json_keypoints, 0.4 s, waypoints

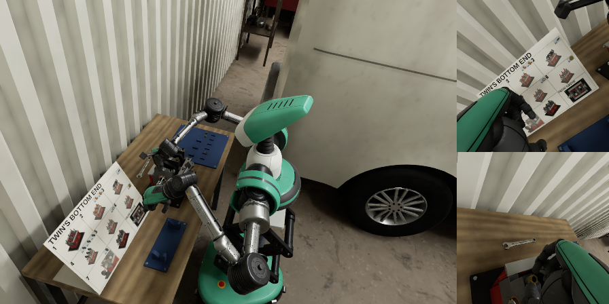R 514 43 178, 0 -1 -100, 69 -72 1, 8, tips 18 30 106, 18 61 107, 7 45 63, -10 42 56, -22 42 51. L 381 341 281, 0 1 -100, -100 1 0, 22, tips 15 -21 124, 15 -72 125, 6 -43 74, -10 -40 66, -21 -39 60. Base. Camera 95 935 1112, 9 -77 -63, -96 -23 14
{"right": {"points": [514.0, 43.7, 298.3, 504.4, 52.8, 178.2, 523.9, 32.4, 178.5], "thumb": [18.0, 29.6, 106.2], "index": [18.3, 61.2, 107.4], "middle": [6.7, 44.5, 63.1], "ring": [-9.9, 41.6, 56.0], "little": [-21.9, 41.7, 51.1]}, "left": {"points": [381.6, 339.7, 401.5, 360.0, 340.8, 281.6, 402.2, 340.2, 281.4], "thumb": [15.4, -20.7, 123.8], "index": [15.3, -72.5, 125.2], "middle": [6.2, -43.4, 74.1], "ring": [-10.0, -39.8, 66.0], "little": [-21.3, -38.8, 59.8]}, "base": [0.0, 0.0, 0.000]}

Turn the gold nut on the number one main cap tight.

{"right": {"points": [515.5, 43.2, 302.1, 500.9, 40.9, 182.1, 529.0, 44.6, 182.0], "thumb": [17.1, 30.9, 106.2], "index": [17.3, 63.6, 107.5], "middle": [6.7, 44.5, 69.1], "ring": [-9.9, 40.6, 62.0], "little": [-20.9, 38.7, 54.1]}, "left": {"points": [381.1, 338.9, 401.6, 359.4, 340.1, 281.7, 401.7, 339.5, 281.5], "thumb": [15.5, -20.7, 123.8], "index": [15.2, -72.9, 125.1], "middle": [6.0, -43.6, 73.4], "ring": [-10.0, -39.7, 66.0], "little": [-21.0, -38.8, 59.9]}, "base": [-0.1, 0.1, 0.000]}
